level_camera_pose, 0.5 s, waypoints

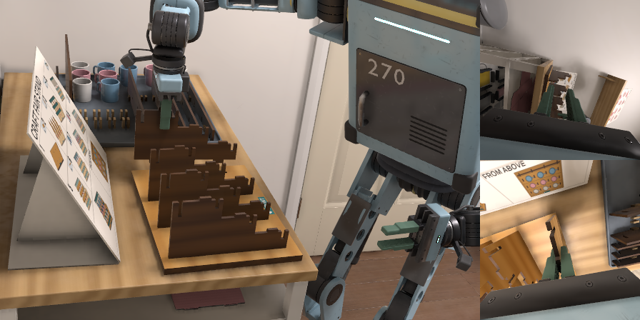R -96 586 1269, 0 100 0, -22 0 98, 6. L 370 673 1033, -93 -1 -36, 1 -100 0, 24. Base. Camera 724, 5 46 89, 99 -12 0
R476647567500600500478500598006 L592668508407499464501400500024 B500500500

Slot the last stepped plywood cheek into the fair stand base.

R480650563501600501469500595000
